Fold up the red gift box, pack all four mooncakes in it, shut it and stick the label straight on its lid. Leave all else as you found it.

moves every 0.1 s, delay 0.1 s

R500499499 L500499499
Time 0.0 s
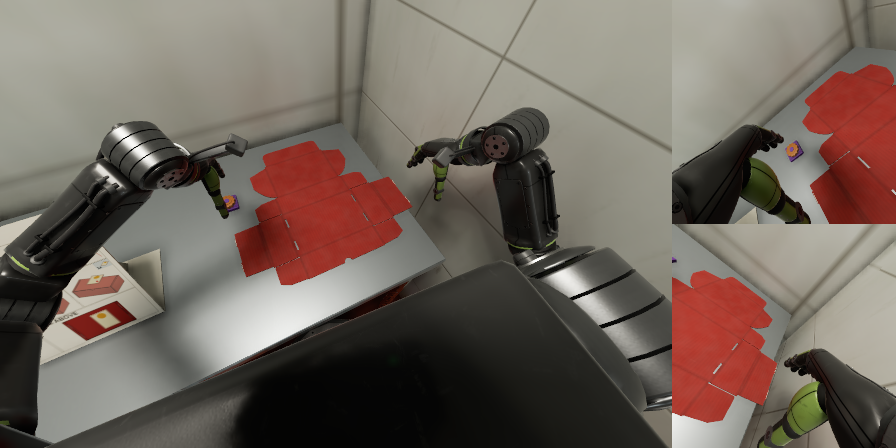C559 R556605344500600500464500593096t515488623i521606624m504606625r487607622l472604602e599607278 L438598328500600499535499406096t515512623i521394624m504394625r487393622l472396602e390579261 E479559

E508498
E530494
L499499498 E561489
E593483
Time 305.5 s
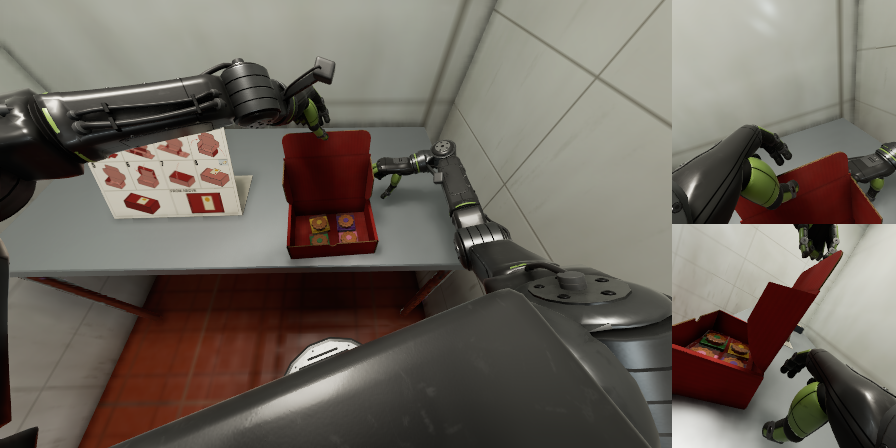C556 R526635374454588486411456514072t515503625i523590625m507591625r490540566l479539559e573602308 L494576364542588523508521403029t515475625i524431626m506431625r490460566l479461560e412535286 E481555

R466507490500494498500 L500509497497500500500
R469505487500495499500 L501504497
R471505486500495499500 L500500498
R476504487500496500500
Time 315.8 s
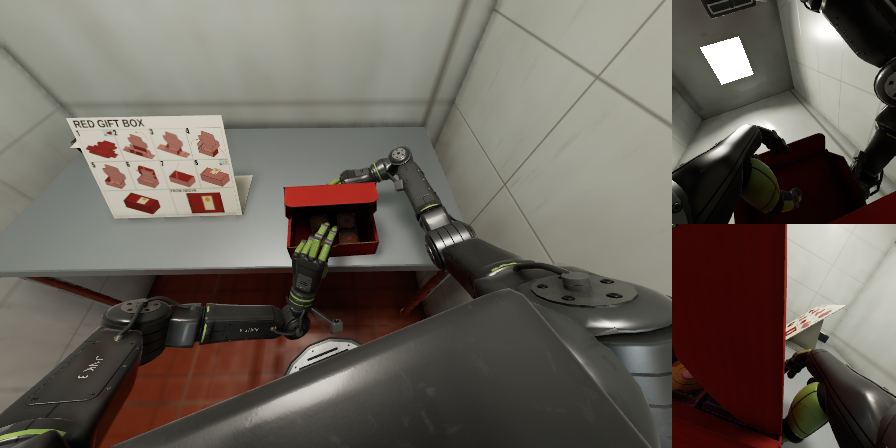C556 R505640366459589480409458501072t515503625i523590625m507590625r490540566l479539559e564606307 L498616318537495593500600506053t515486624i524420625m506415625r490460565l479461558e415604265 E481555

L500479496485498499500
Rt501500500 L501472493484498499500
L501471494484497499500e487491500
L500473497484496500500e492492502
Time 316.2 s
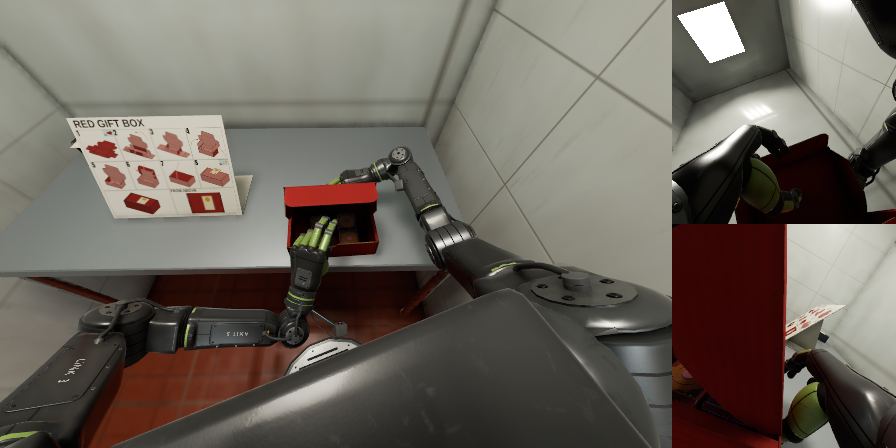C556 R505640366458589480409458501073t515503624i523590625m507590625r490540566l479539559e564606307 L498607317534516593501599483050t515486624i524420625m506420625r490460566l478461560e409601264 E481555

L500476500484496501500e496494503
Rt501501500 L499478502483495501500e500495505
L499480503483495500500e504495508
L500480503484495500500e507494511
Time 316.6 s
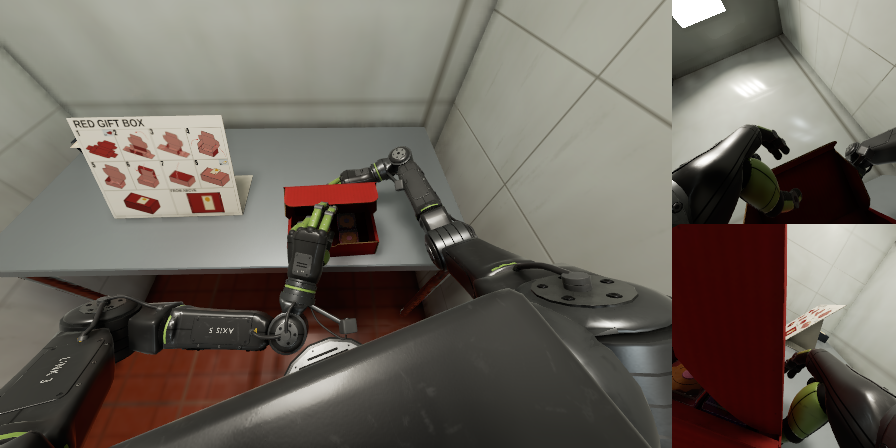C556 R505640366459589480409458501072t515503624i523590625m507590625r490540566l479539559e564606307 L498598318528540588502591458050t515486624i524420625m506420625r490460566l478461560e409598266 E481555

L500480503484495501500e510493514
L500480504484495501500e513492516
L500481505483496502500e515491518
Rt500500499 L499483508483496502500e516489518
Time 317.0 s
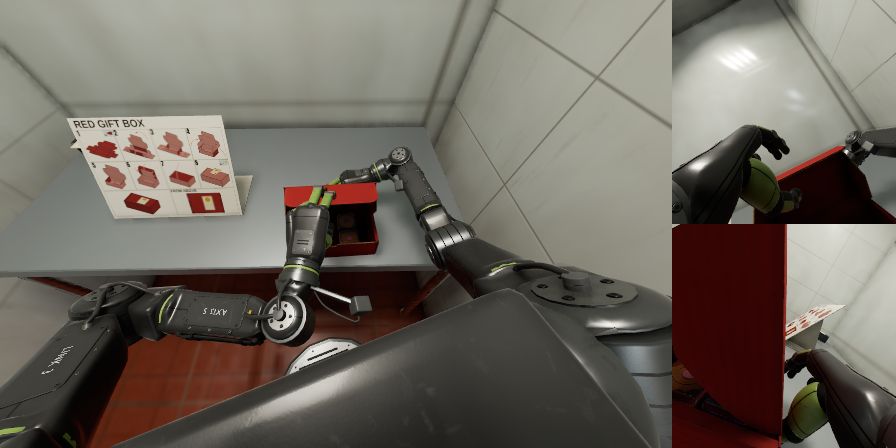C556 R505640366458589480409458501072t515503624i523590625m507590625r490540566l479539559e564607307 L498591320521561577504578437050t515486624i524420625m506420625r490460566l478461560e414595273 E481555

L499486513484496503500e516487518
L499488517484496504500e516484518
Rt500500501 L498490520483496505500e516483518
L498490520484496505500e516482517
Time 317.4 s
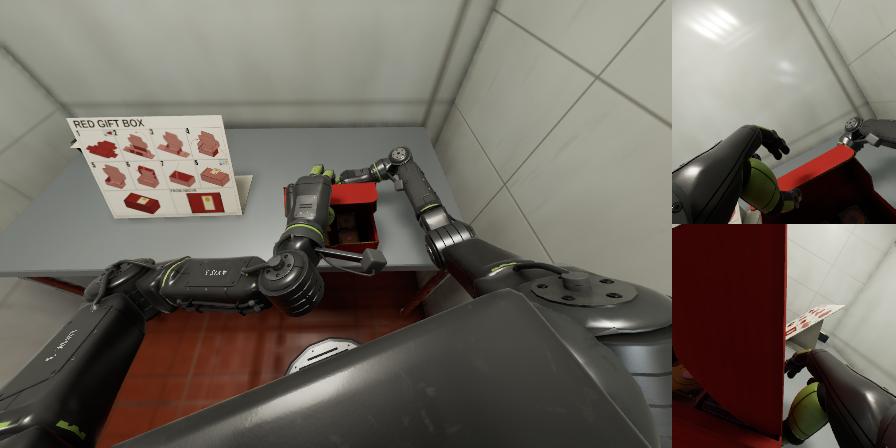C556 R505640366458589480409458501072t515503623i523590625m507590625r490540566l479539559e564606307 L498586326513579560504560420050t515486624i524420625m506420625r490460566l478461560e421589281 E481555

L499490520484496505500
L499490520484497505500
L499490520484497505500e516478515
L498490519486497504500e512473514
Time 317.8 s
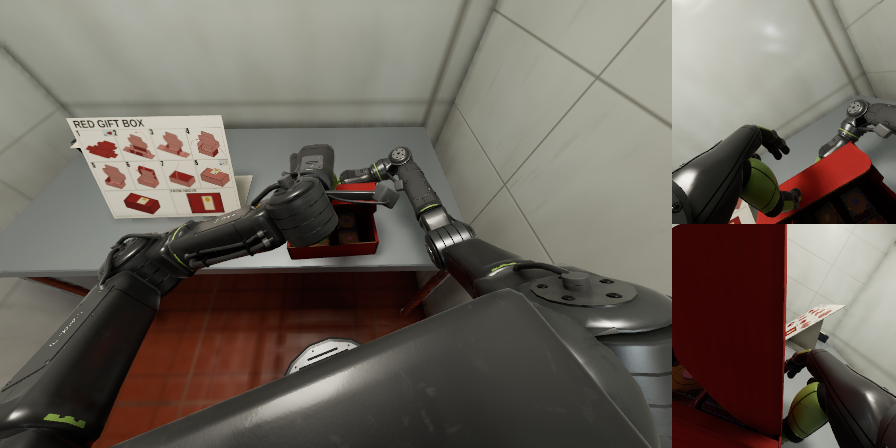C556 R505640366458589480409458501072t515503625i523590625m507590625r490540566l479539559e564607307 L497583335503592538505538408050t515486624i524420625m506420625r490460566l478461560e429580287 E481555

L499492514489497503500e508476511
L499495508493498502500e505483507
L499497503497499501500
hold
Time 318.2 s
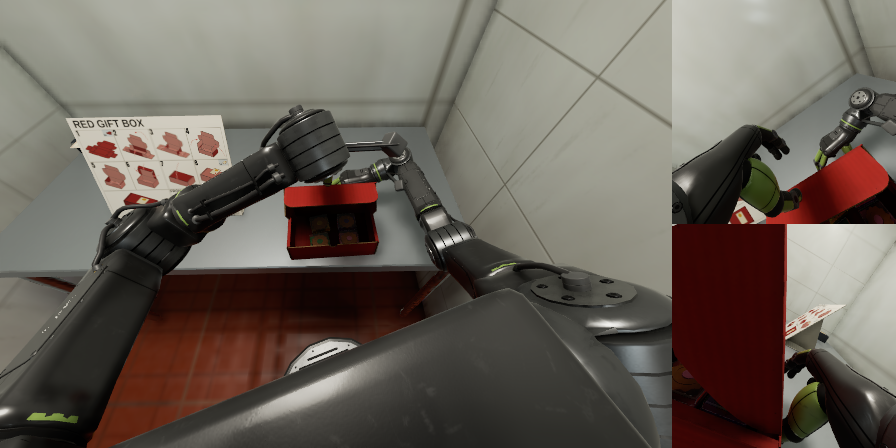C556 R505640366458589480409458501072t515503625i523590625m507590625r490540566l479539559e563607306 L496581340498597524507524403050t515486624i524420625m506420625r490460566l478461560e431572291 E481555

hold
R500499498 L499513500498500499500e494498499
R500499497 L499527502495500499500e494506497
Ri501500500 L498528499495500500500e498515495
